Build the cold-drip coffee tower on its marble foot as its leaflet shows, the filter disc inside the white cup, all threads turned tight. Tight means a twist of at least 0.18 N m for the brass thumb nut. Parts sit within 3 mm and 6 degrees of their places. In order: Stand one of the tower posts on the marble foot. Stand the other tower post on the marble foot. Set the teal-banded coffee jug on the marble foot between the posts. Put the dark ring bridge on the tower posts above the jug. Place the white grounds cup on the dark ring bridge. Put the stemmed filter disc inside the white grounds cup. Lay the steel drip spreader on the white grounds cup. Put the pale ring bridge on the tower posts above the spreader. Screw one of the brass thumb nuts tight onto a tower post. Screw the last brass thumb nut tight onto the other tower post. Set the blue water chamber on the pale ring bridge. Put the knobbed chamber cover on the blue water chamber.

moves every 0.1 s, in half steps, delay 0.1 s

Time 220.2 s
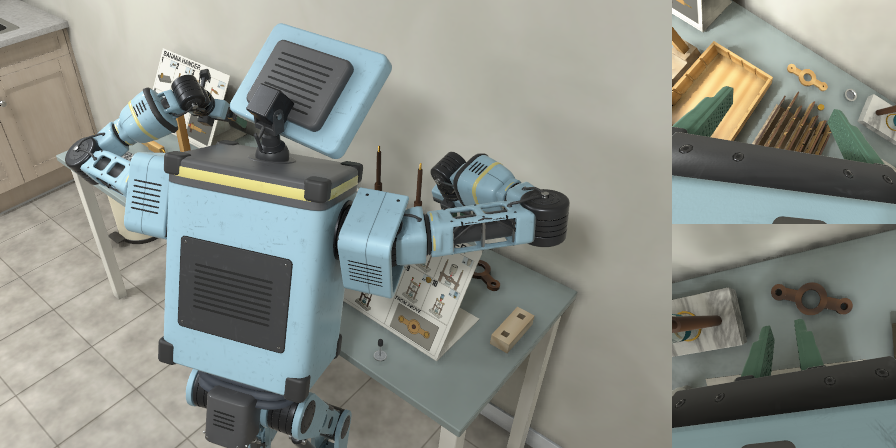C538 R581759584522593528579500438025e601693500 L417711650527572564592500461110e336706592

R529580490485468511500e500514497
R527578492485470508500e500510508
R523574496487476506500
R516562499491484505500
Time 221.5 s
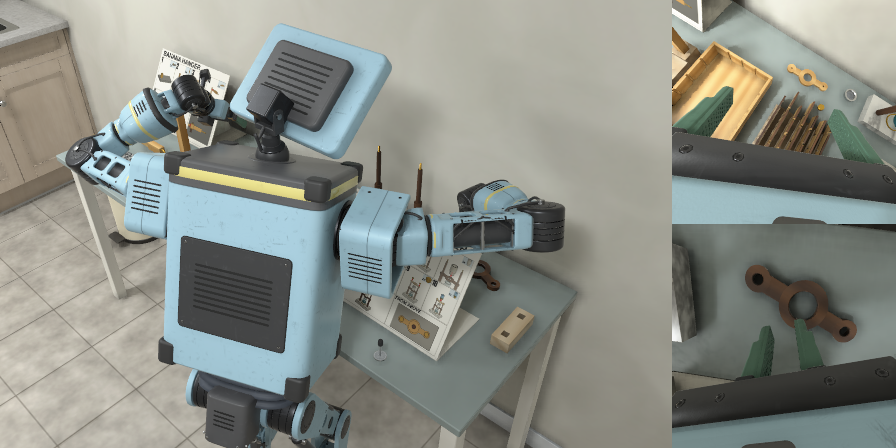C538 R588784582508598519592500461025e601699505 L417711650527572564592500461110e336706592

R504550510
R504550510
R505546509e494512527
R504536507
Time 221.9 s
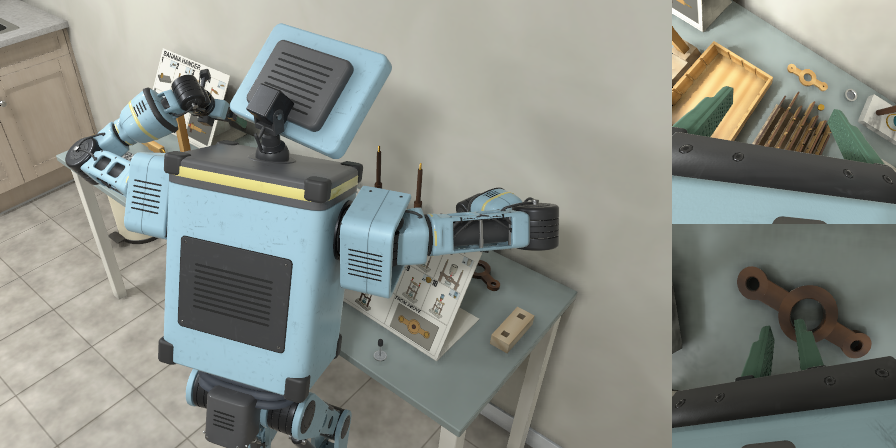C538 R589795584508598519592500461025e600702510 L417711650527572564592500461110e336706592

R501522504
R500512500
hold
hold
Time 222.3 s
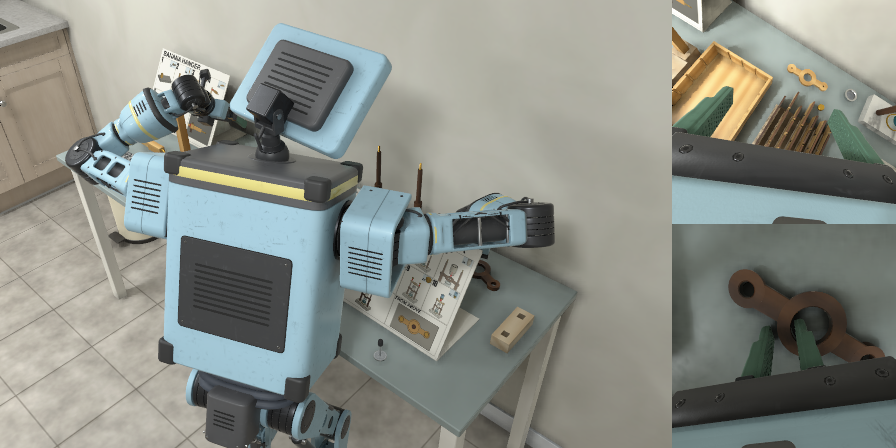C538 R590800585508598519592500461025e599704512 L417711650527572564592500461110e336706592

R501500501499500499475
hold
hold
hold
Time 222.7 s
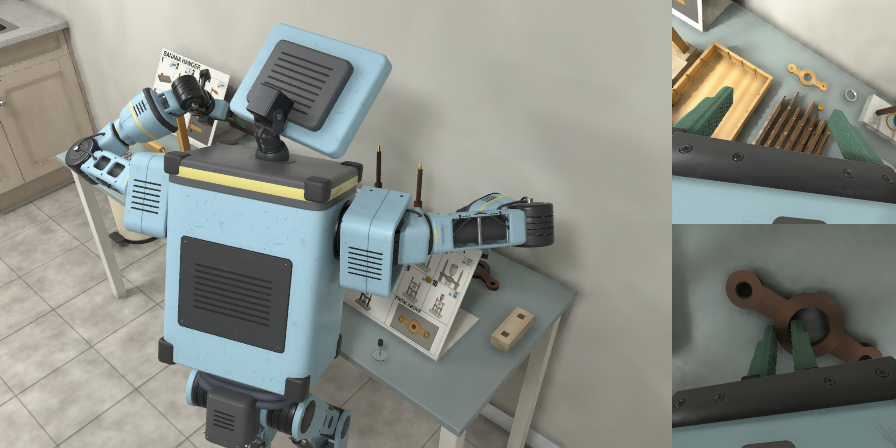C538 R590800585509598519592499461016e599704512 L417711650527572564592500461110e336706592

hold
R499484499
R499462499501500501500
R494436508503498500500
R486418520504496499500
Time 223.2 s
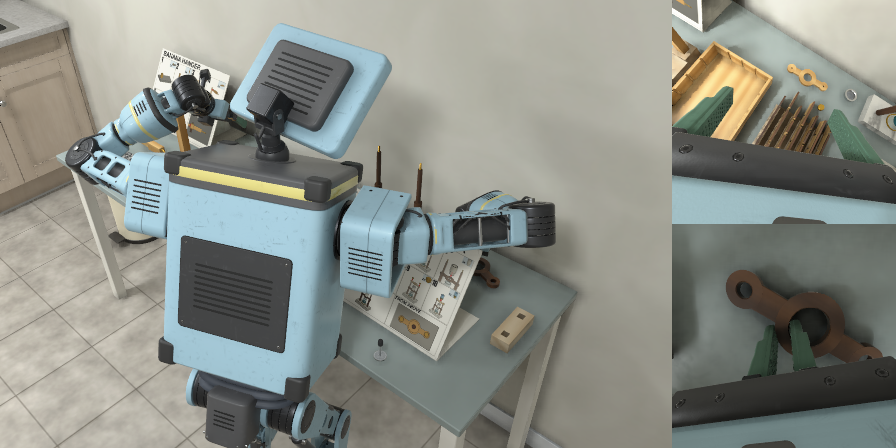C538 R590794585508598519592500461016e600701509 L417711650527572564592500461110e336706592

R477408531504494499500
R472408538506490497500e500466506
R469408541507490496500e498464513
R468408542509490498500e496466514
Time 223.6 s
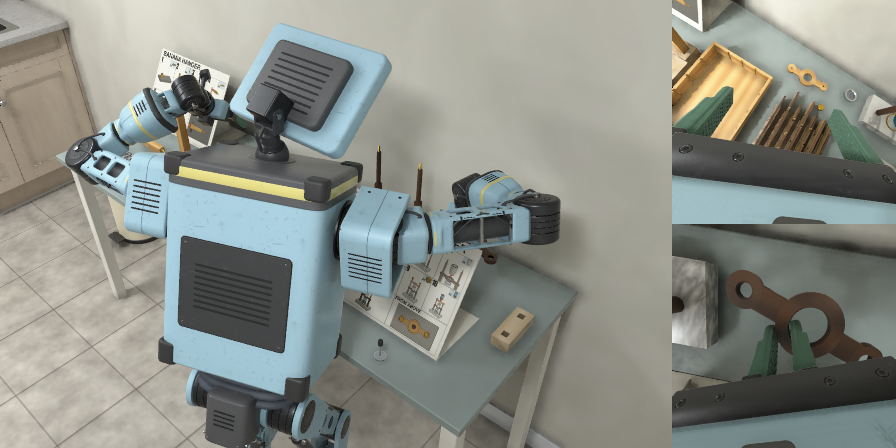C538 R584774593509597524594500466016e600694510 L417711650527572564592500461110e336706592

R469408544509490498500
R468408545509490498500
R466412543509490498500
R464410543509490498500
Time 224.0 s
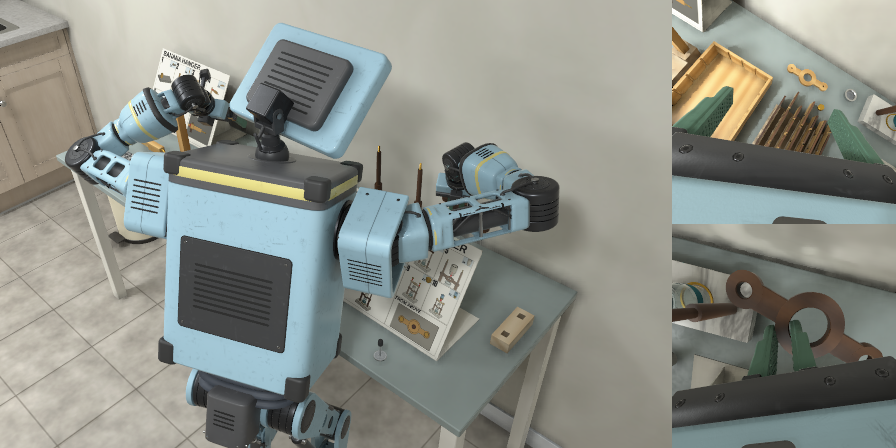C538 R577754602508595532596500473016e598688514 L417711650527572564592500461110e336705592

R459410542507490499500e487462530
R454410541507488499500e484458533
R446418535506488497500e482462534
R435424529504488499500e478464538
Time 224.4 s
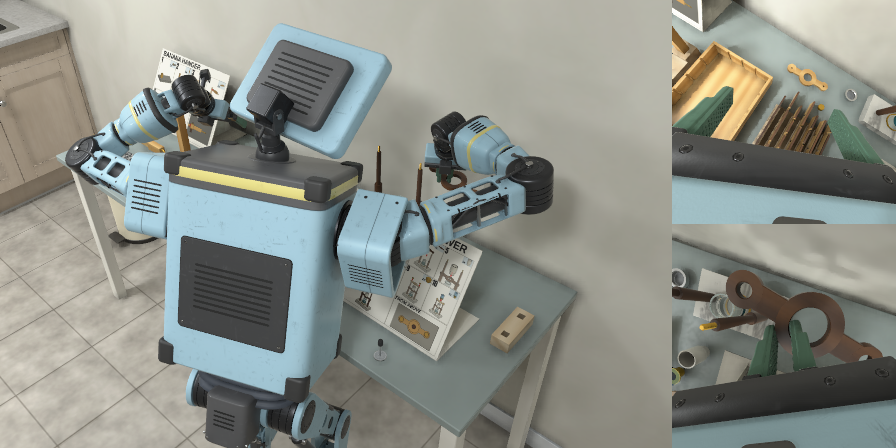C538 R568734611507592538598501481016e595679522 L417711650527572564592500461110e336706592

R421442517500490500500e477468540
R409468503496492501500e473474545
R399490504490490501500e463476560
R398500518484488501500e450478577
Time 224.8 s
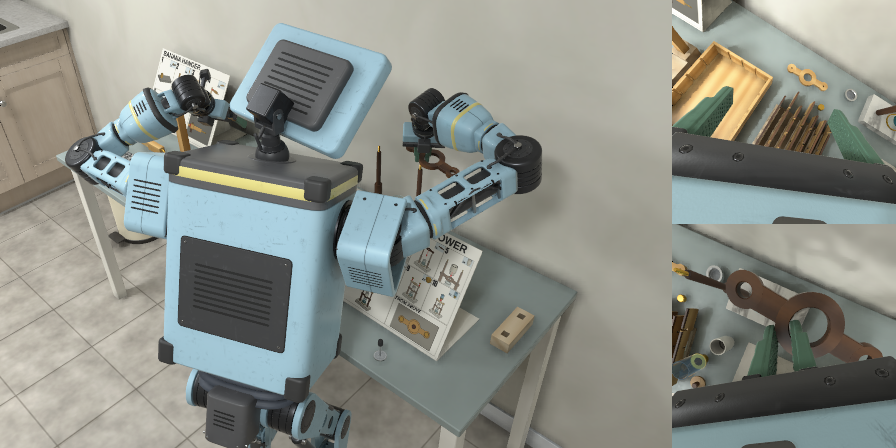C538 R549724614504593537599500489016e589673532 L417711650527572564592500461110e336705592

R409508530482488500500e443484580
R426506537483490502500
R447510531486492502500
R465504524492494500500
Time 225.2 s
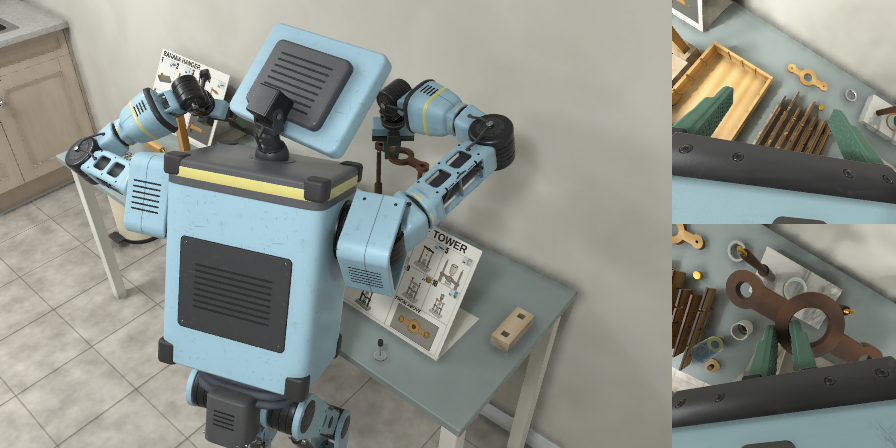C538 R531725621500597524600500497016e577671548 L417711651527572564592500461110e336706592

R481502514494496500500
hold
hold
hold
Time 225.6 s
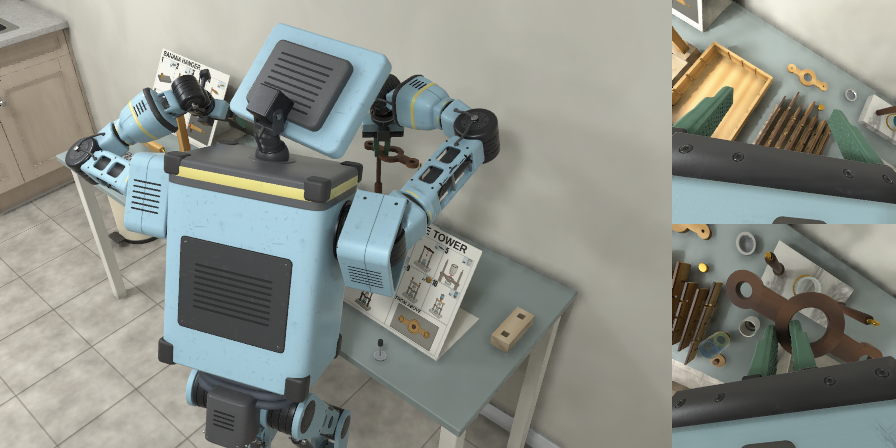C538 R527725624500598521600500499016e574671551 L417711650527572564592500461110e336706592

R500500500
R503500503
R513500515
R525502528
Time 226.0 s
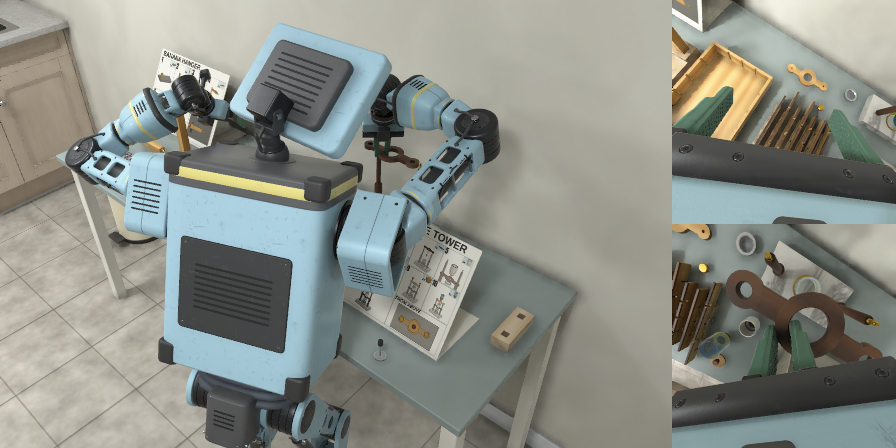C538 R528725624500598521600500499016e574671551 L417711650527572564592500461110e336706592

R531510534
R528518531
R517528519
R505532506
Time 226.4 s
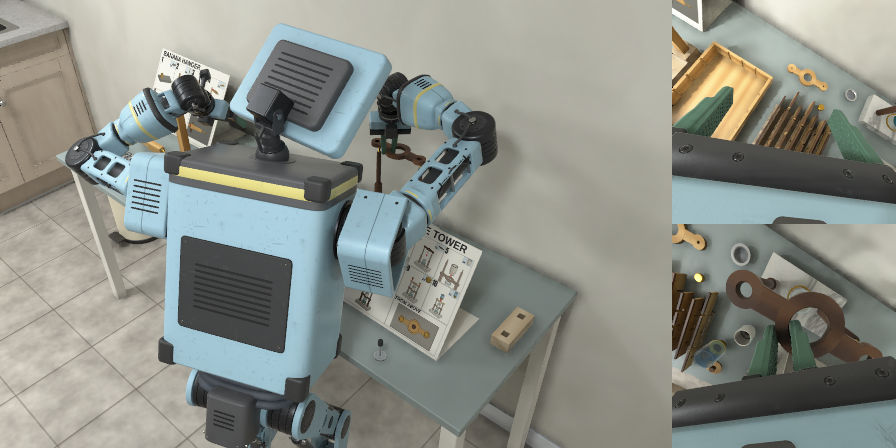C538 R534728631500598520600500499016e573675553 L417711650527572564592500461110e336706592

R501528499
R500516500
R500508500
hold
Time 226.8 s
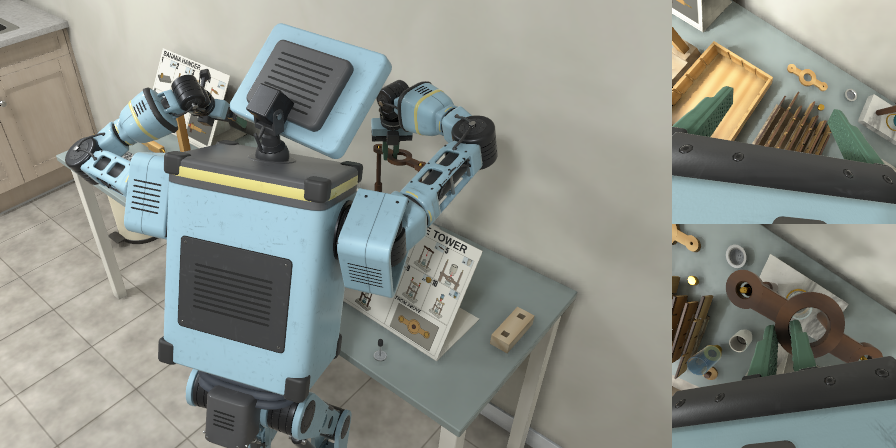C538 R534733631500598521600500499016e574677554 L417711650527572564592500461110e336706592

hold
hold
R500502500
R500506500
R500510500
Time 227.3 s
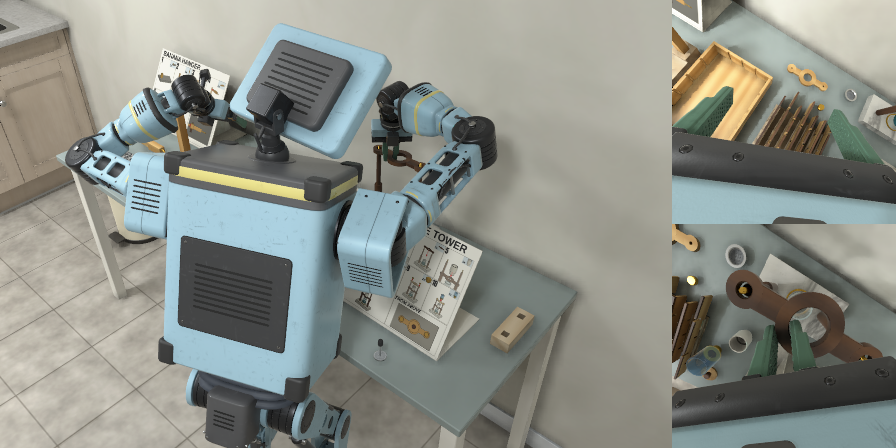C538 R534734631500598521600500499016e574677554 L417711650527572564592500461110e336706592

R501512499
R501512499
R500510500
R500510500
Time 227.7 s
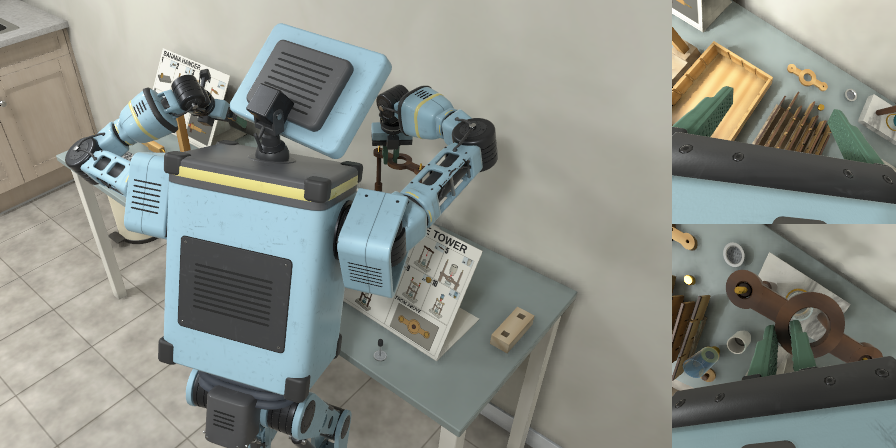C538 R535737631500598521600500499016e574678554 L417711650527572564592500461110e336706592

R500510500
R500508500
hold
hold
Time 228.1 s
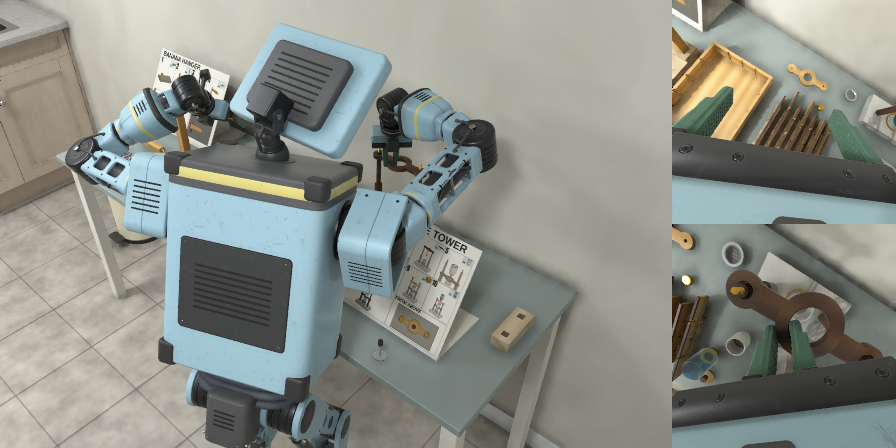C538 R534738631500598521600500499016e574679554 L417711650527572564592500461110e336706592

hold
R500522500
R500542500
R500554500
R500554500e498520507
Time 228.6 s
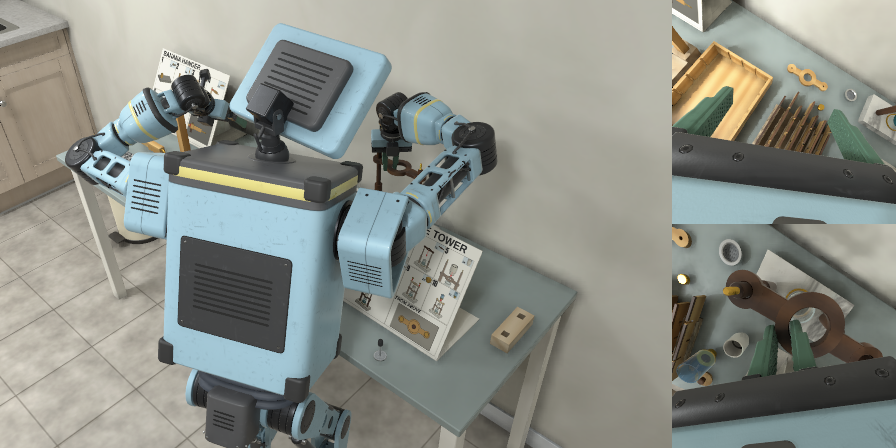C538 R534744631500598521600500500016e574683555 L417711650527572564592500461110e336706592

R500558500e498518504
R500556500e497524508
R500552500
R501548499
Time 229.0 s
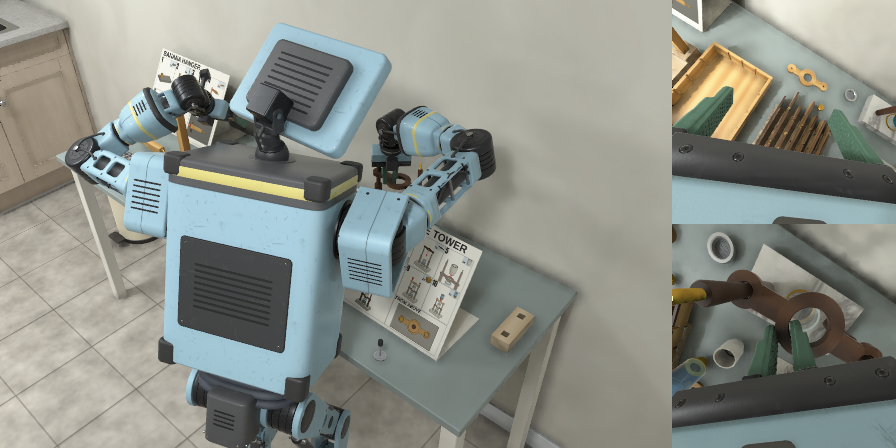C538 R534757631500598520600500499016e574688556 L417711650527572564592500461110e336706592

R500528500
R500516500
hold
R500502500
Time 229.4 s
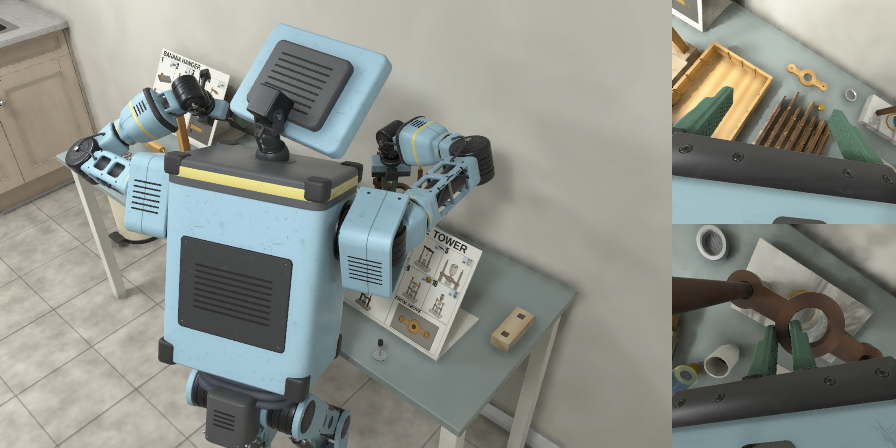C538 R535762631500598521600500500016e574690556 L417711650527572564592500461110e336706592

hold
hold
R500502500499498499510
R500502500499498499508
R500502500500500500500
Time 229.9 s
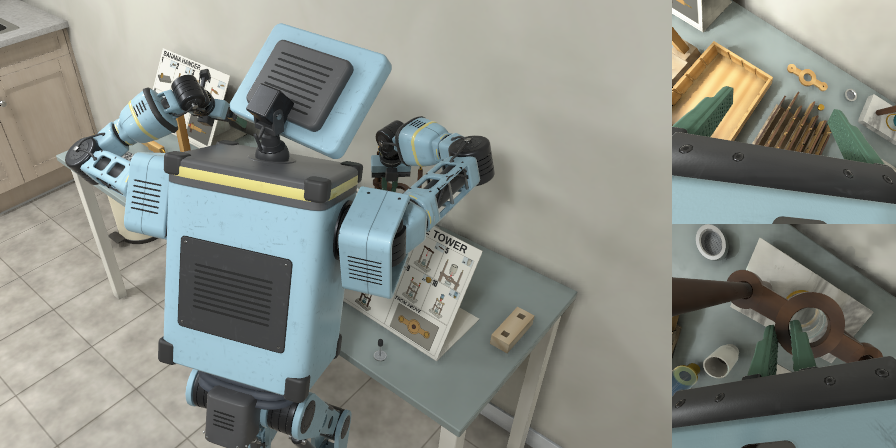C538 R535763631501598520600499500026e574690556 L417711650527572564592500461110e336706592

hold
R500486497 L510506493500504500472
R499464493 L528518483499512501500
R502438490503502500500 L550534472497520503500
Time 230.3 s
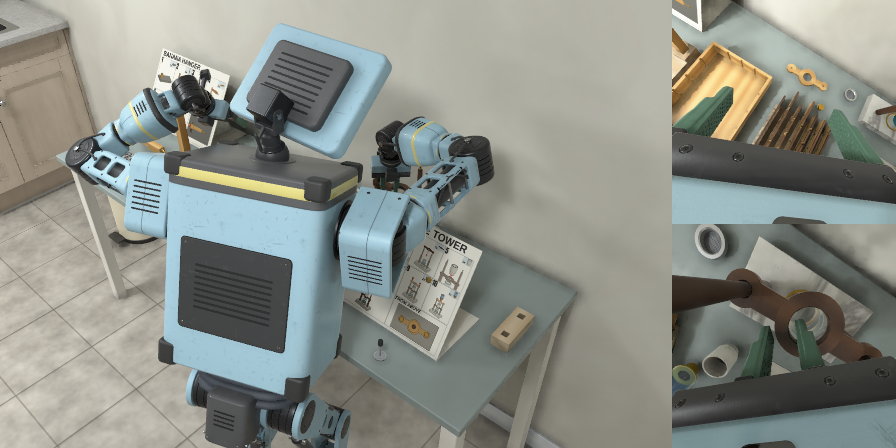C538 R535761630500598520600499500024e574688556 L418712649528572563591500459110e337707593

R509418489506502500500 L569548463496526501500
R522410488513504499500 L577556458496530501500
R536410492523508498500 L582562456496530504500e534534526
R548418494530510500500 L581564462496530504500
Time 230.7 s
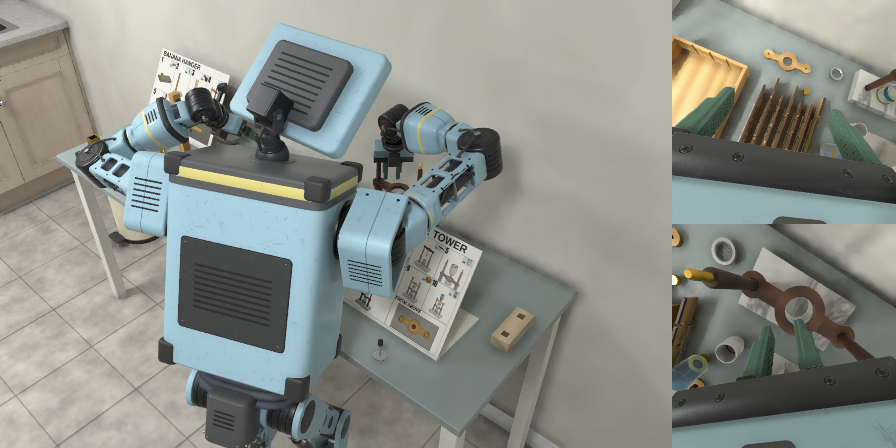C538 R538743628501596528600499497024e580680547 L433723641539575554581500442093e343713598

R556424493531512499500 L581566465494528505500
R562430488530516497500e539476433 L580570463493528507500
R569436478527522497500e535480431 L577566460491528508500
R577444472521526497500e534488430 L576564456490528509500
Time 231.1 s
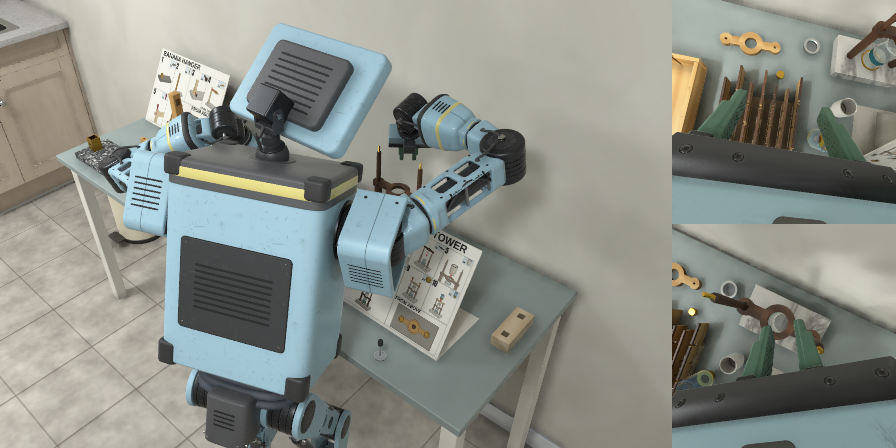C538 R550726626507587549599500486024e589675532 L451737633545579541567500425082e355723604

R583454464516530497500 L576562450491528511500
R584466459513532496500 L575562449492526512500
R585472454510532496500 L574560447492526512500
R584470449509532495500 L574560450494528514500
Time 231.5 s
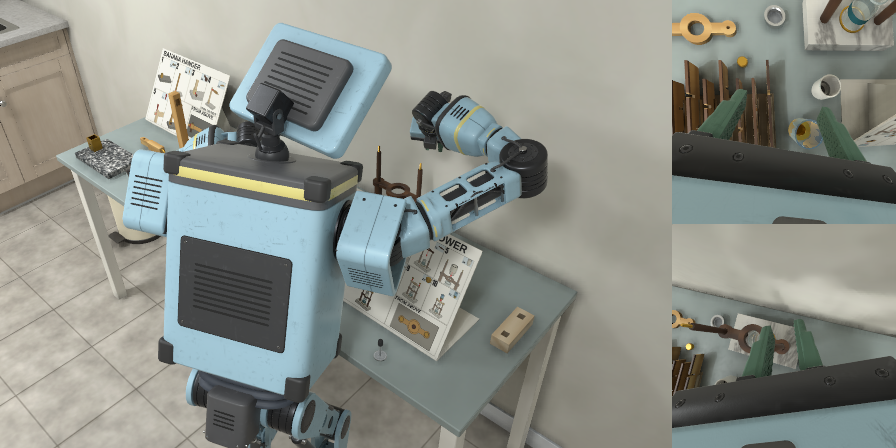C538 R569717617521580556593500464024e595676518 L468751622545585526550500413082e372731609

R584470444509532495500e518504433 L572562452494526514500
R581468441510530493500e515504430 L565562458494522511500
R577466436512526492500 L556558469495518510500
R574466436510524491500 L541548480498512507500
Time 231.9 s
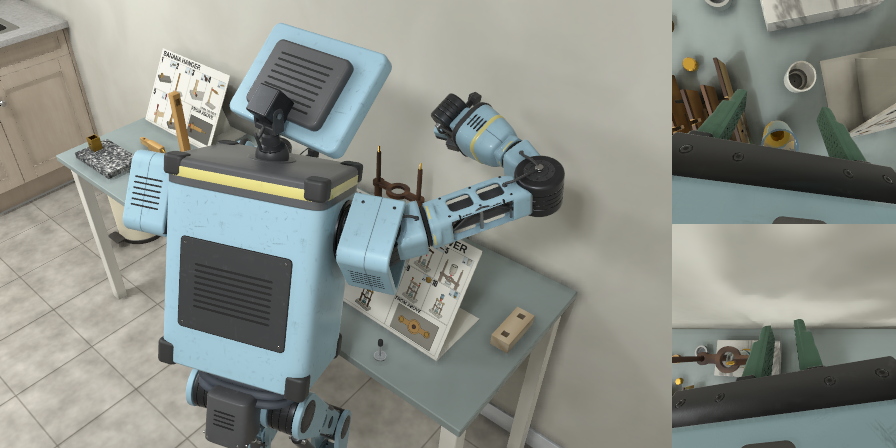C538 R587710604537574555583500444024e599678503 L483765612540590514533500406082e387738610

R573464435510524491500 L526536490500506503500
R563470441509520492500 L511522498
R549474453507514493500 L503510500
R531484469503510495500 L501502501
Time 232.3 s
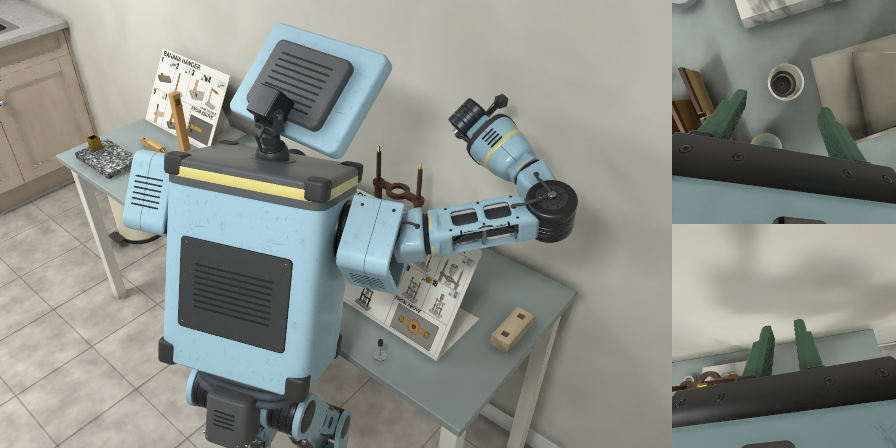C538 R601703591550568554573501431024e600683490 L488771610539591512529500404082e391740609

R513494488
hold
hold
hold
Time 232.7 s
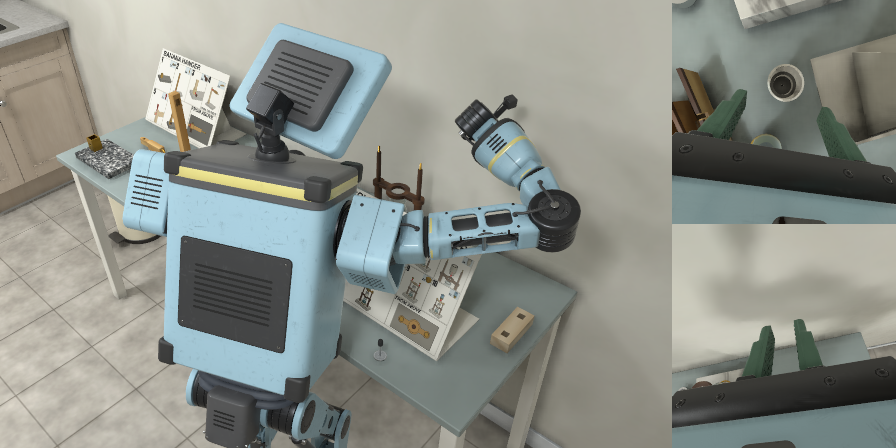C538 R604702588553566553571500429024e600683489 L488772610539591512529500404082e391740609

L508520500
L518542505
L524556506
R500500500 L525560507
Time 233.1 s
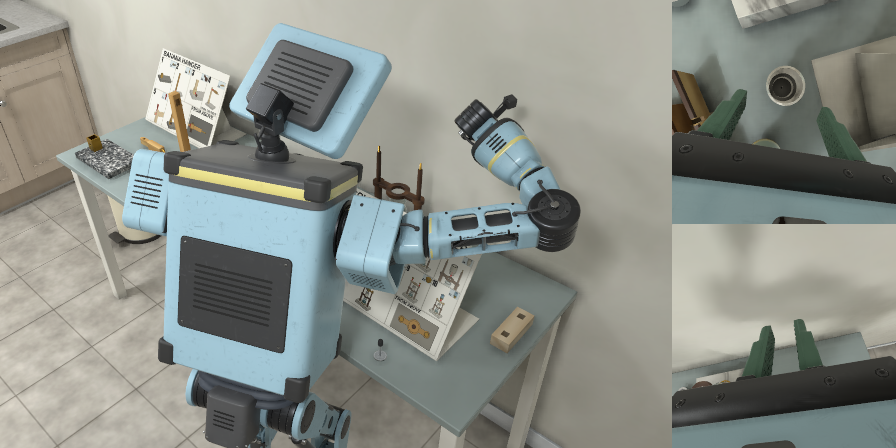C538 R604702588553566553571500429024e600683489 L490777611539591512529500404082e393743608

L525562507
L522554507
L515538505e512506495
L511522503
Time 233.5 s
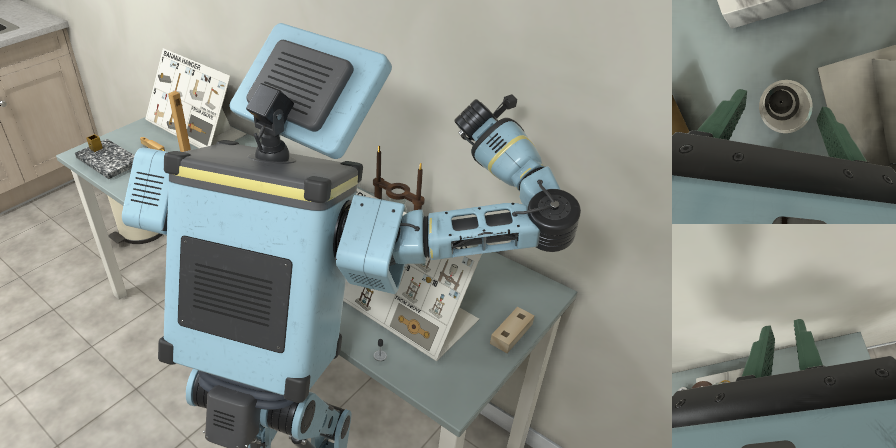C538 R604702588553566553571500429024e600683489 L496790612539591512529500404082e397746605

hold
hold
hold
hold
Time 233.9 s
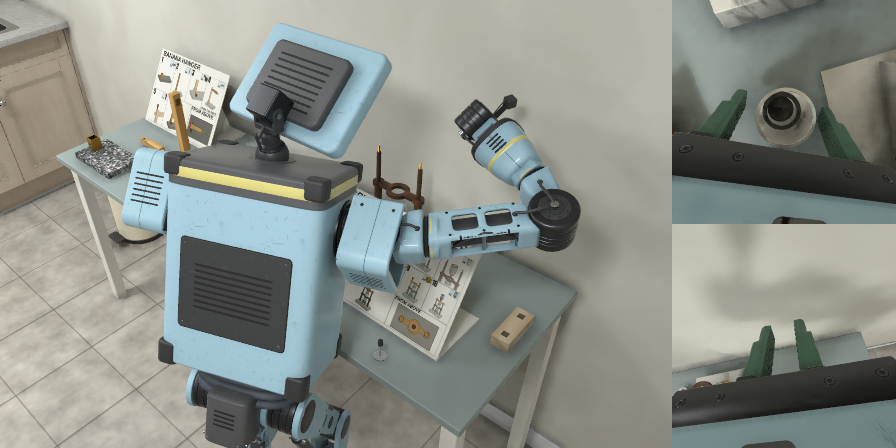C538 R604702588553566553571500429024e600683489 L497792612539591512529500404082e397747605

L500500500500500500460
L500500500500500500460
L500500500500500500460
L500500500500500500460
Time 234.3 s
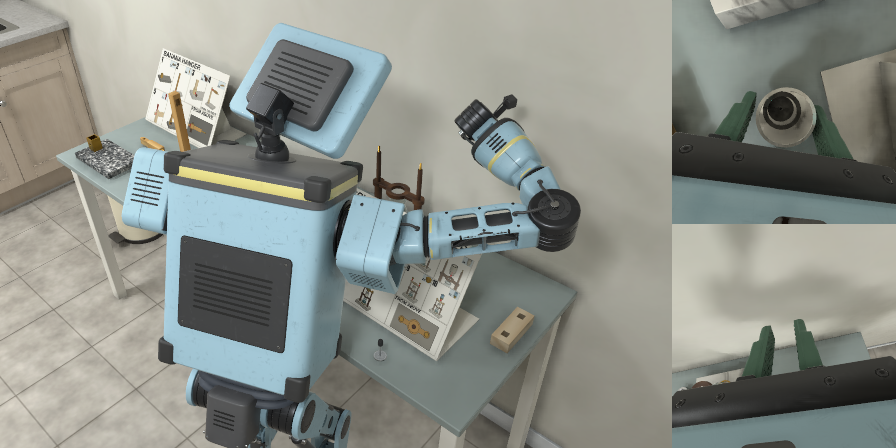C538 R604702588553566553571500429024e600683489 L497792612539591512529500404052e397747605

L500500500500500500460
L500500500500500500490
L500496500500500500490
L500478500500500500490
L501456501
L509436510500498500500
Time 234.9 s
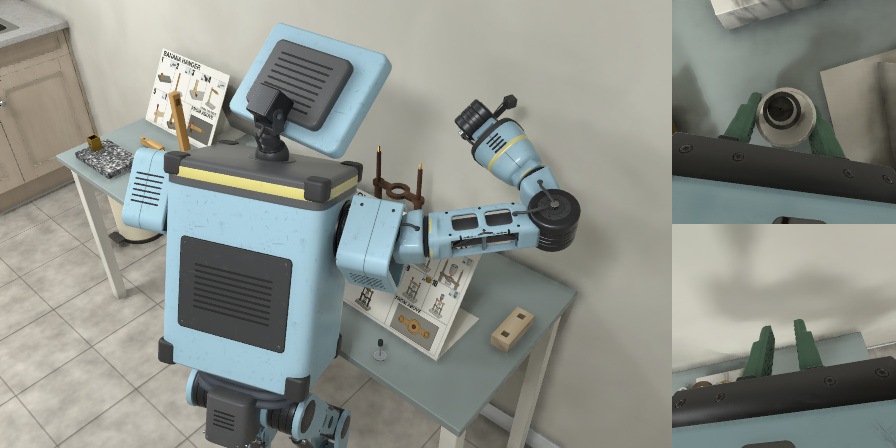C538 R604702588553566553571500429024e600683489 L497788612539591512529500404051e398745606

L520424520500496500500
L531418529500494497500
L538422536502492496500
L543424542502490496500
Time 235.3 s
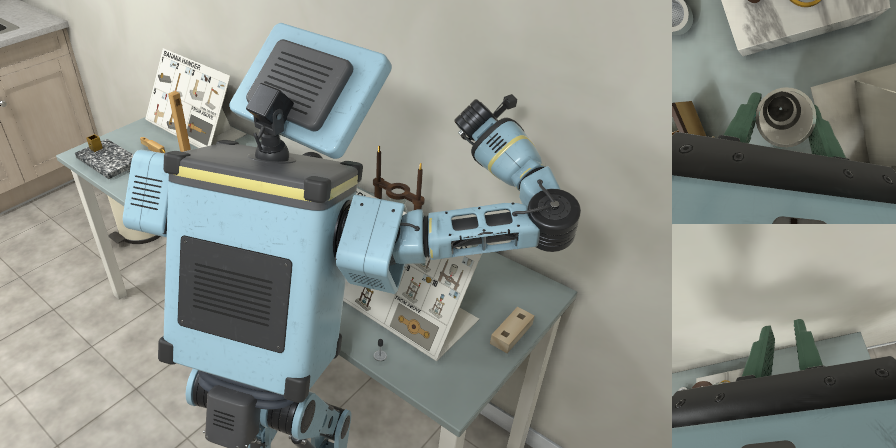C538 R604702588553566553570500429024e600683489 L501772617540591514532500405051e405738611

L546426542502490496500
L549430540503486495500
L556436533502480496500
L566444511500476500500
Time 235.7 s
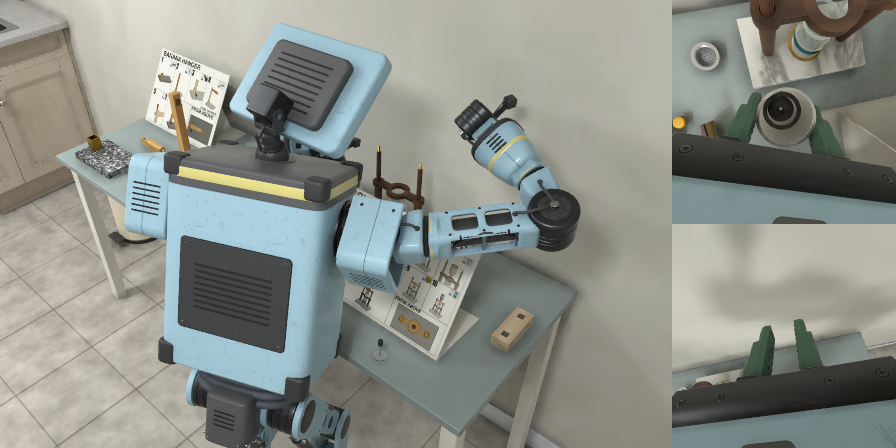C538 R604702588553566553570500429024e600683489 L512756626541589519542500409051e417729613

L571452490498476504500
L566460481498480504500
L558466481498484504500
L540476485498490504500
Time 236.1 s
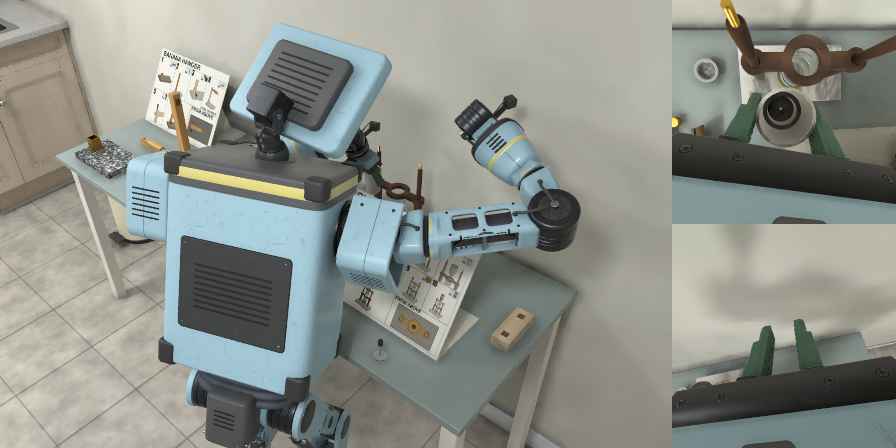C538 R604702588553566553570500429024e600683489 L526747624535591524556500417051e435721610

L526486490499494501500
L512494495
hold
L500498500500500500500
